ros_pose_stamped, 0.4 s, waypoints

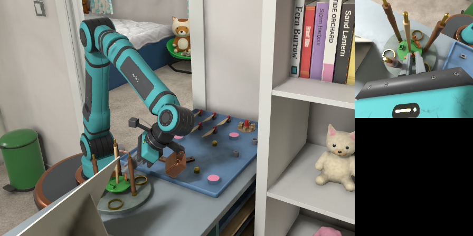R 585 -387 875, -64 -27 -72, -55 82 18, 10. Camera 1266 -1148 1494, -49 76 -42, 85 52 -6
pose: {position: {x: 0.5846, y: -0.3869, z: 0.8753}, orientation: {x: 0.302, y: -0.876, z: 0.027, w: 0.376}}
gripper: {position: 0.0101}

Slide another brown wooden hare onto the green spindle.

pose: {position: {x: 0.5837, y: -0.3880, z: 0.8868}, orientation: {x: 0.305, y: -0.879, z: 0.024, w: 0.366}}
gripper: {position: 0.0070}
